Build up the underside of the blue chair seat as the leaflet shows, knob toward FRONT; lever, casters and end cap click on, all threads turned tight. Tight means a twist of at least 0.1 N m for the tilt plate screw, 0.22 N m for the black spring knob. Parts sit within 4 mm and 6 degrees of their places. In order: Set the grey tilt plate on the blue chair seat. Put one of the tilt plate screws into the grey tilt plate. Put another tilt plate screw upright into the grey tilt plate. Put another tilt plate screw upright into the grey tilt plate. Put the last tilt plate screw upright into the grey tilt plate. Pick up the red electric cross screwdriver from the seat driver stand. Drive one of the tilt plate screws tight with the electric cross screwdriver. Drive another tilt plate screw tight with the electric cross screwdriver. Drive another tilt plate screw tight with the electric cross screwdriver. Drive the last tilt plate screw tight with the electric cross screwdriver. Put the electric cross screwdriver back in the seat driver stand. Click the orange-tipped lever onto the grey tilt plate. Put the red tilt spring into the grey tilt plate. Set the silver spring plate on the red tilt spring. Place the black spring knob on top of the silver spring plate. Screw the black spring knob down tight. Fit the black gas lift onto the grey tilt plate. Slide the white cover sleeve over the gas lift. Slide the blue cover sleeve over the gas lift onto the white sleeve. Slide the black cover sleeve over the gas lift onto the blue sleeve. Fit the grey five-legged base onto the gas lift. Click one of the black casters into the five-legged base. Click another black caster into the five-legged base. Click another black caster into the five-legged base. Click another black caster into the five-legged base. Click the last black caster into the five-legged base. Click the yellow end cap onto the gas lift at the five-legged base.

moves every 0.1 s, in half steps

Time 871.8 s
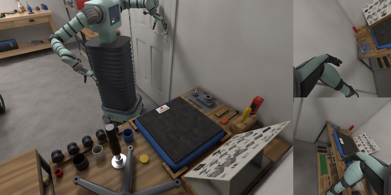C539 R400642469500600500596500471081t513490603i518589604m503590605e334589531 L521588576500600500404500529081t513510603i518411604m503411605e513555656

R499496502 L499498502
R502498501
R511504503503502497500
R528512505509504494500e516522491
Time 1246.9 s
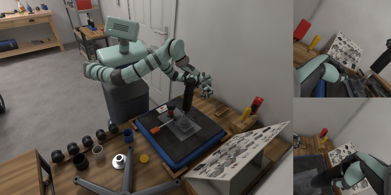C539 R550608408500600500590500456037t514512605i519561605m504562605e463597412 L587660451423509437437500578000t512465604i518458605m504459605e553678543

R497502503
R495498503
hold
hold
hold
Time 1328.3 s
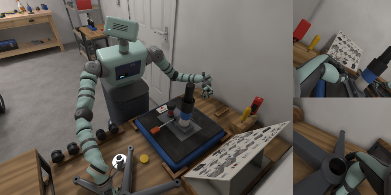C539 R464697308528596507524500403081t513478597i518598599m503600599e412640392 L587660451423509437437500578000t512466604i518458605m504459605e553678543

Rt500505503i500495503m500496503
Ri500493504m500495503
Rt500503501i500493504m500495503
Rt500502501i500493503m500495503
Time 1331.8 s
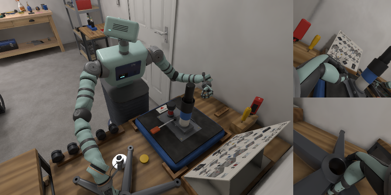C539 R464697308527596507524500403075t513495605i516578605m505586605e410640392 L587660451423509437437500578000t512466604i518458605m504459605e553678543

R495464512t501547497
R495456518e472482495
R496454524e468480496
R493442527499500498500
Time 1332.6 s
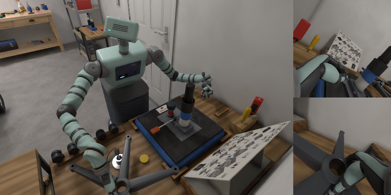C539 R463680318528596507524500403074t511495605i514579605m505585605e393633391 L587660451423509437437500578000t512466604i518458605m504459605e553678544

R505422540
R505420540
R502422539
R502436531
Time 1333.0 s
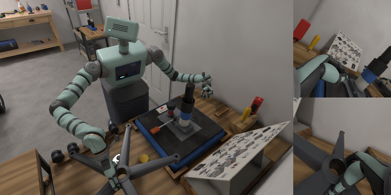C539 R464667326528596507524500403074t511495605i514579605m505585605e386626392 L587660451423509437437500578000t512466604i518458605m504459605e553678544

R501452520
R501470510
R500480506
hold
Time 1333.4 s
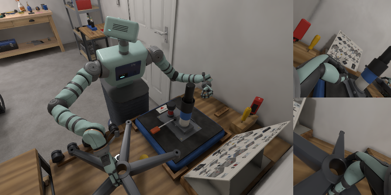C539 R464664328528596507524500403074t511495605i514579605m505585605e385624392 L587660451423509437437500578000t512466604i518458605m504459605e553678544

hold
R513466519
R528448536497502497500
R543430551497502495500
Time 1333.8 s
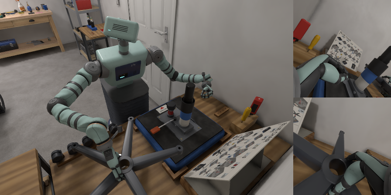C539 R468658332529595506523499403074t510495605i514579605m505585605e385623392 L587660451423509437437500578000t512466604i518458605m504459605e553678544

R551422559497502495500
R556418562497504495500
R556418562496504493500
R556418562496502493500
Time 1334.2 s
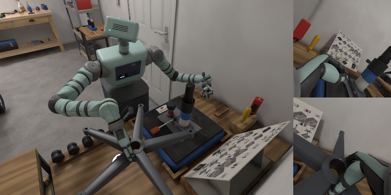C539 R481643345533594502520495402074t510495605i514579605m505585605e390617390 L587660451423509437437500578000t512466604i518458605m504459605e553678544

R555418560497502495500
R555420560497502495500
R556420562497502495500
R556418562497502495500
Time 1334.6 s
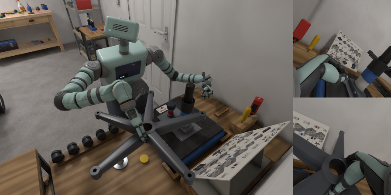C539 R494628358535594498518491402074t510495605i514579605m505585605e400610388 L587660451423509437437500578000t512466604i518458605m504459605e553678544

R555420560497502495500
R557422559497502495500
R557422559497502495500
R557422559
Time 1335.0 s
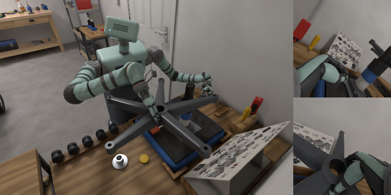C539 R508614370537593495516488402074t510495605i514578605m505585605e414601389 L587660451423509437437500578000t512466604i518458605m504459605e553678544

R558422561499500496500
R558426561
R558428561499500496500
R560430562501500496500
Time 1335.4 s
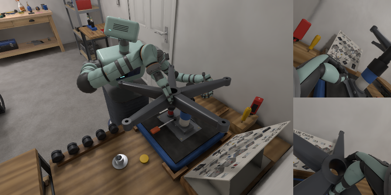C539 R520602382538592495516488402074t510495604i514579605m505585605e430590394 L587660451423509437437500578000t512466604i518458605m504459605e553678544

R560432562503498497500
R561440564504496499500
R564448568506496500500
R566464569509494504500
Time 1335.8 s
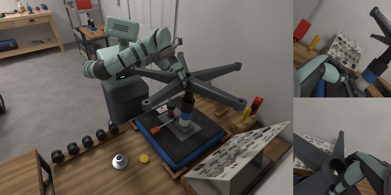C539 R538591398536593500518493402074t510495605i514579605m505585605e447581405 L587660451423509437437500578000t512466604i518458605m504459605e553678544

R564478568512492505500
R547490552510492506500
R527496532507494502500
R508494514
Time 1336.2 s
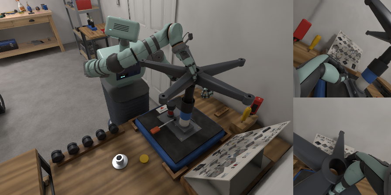C539 R548592408531595508523500403074t510495605i514579605m505585605e460579417 L587660451423509437437500578000t512466604i518458605m504459605e553678544

R495490503501500498500
hold
hold
R487494499
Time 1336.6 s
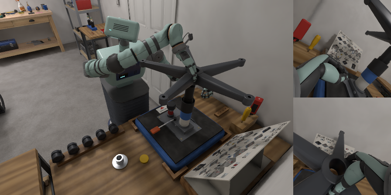C539 R548593408531595508523501403074t510495605i514579605m505585605e460580417 L587660451423509437437500578000t512466604i518458605m504459605e553678544

R481500497
R482500496
R487496499
hold
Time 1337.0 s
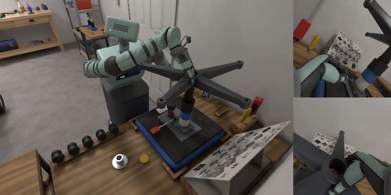C539 R547595407531595508523501403074t510495605i514579605m505585605e458581414 L587660451423509437437500578000t512466604i518458605m504459605e553678544

R493488504
hold
R492486502501500498500
hold
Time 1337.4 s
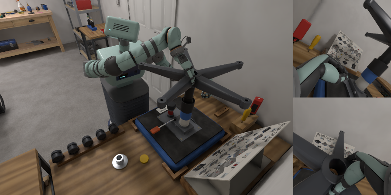C539 R547596407531595509523501403074t510495605i514579605m505585605e458581414 L587660451423509437437500578000t512466604i518458605m504459605e553678544

R494484502
R494486502501500496500
R494492502
R492500502
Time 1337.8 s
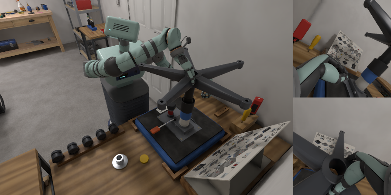C539 R547596407532594509523501403074t510495605i514579605m505585605e458582413 L587660451423509437437500578000t512466604i518458605m504459605e553678544

R492502502
R493502504
R493502504
R492504502
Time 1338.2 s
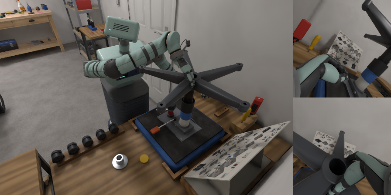C539 R547600407532594509523501403074t511496605i514579605m505585605e457584412 L587660451423509437437500578000t512466604i518458605m504459605e553678544

R494498502
hold
R493486504
hold
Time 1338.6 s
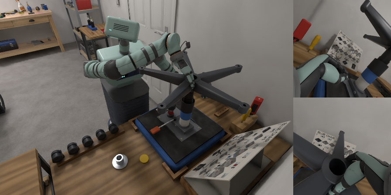C539 R547601407532594509523501403074t510496605i514579605m505585605e457585411 L587660451423509437437500578000t512466604i518458605m504459605e553678544

hold
R493494504500500500500
R493506504498500501500
R493516504498500501500
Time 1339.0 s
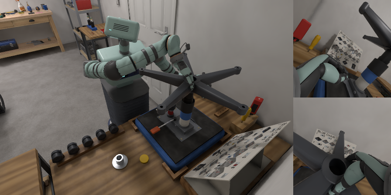C539 R547604407531595508523501403074t510496605i514579605m505585605e457585411 L587660451423509437437500578000t512466604i518458605m504459605e553678544

R493524504
R493528504
R492524502
R492518502
